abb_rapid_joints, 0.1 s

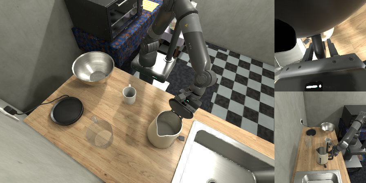R joints -58 18 -11 98 -29 53 77, 525 389 143, 48 -11 -87, -23 -97 0, 45. Camera 874 326 772, -48 -24 -84, -50 86 5
MoveAbsJ [-58.1,18.2,-10.7,97.7,-29.1,52.8,77.1], vmax, fine, tool0;
g_MoveTo 45.5;

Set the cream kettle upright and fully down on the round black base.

MoveAbsJ [-57.6,19.1,-10.9,98.1,-29.2,51.3,77.2], vmax, fine, tool0;
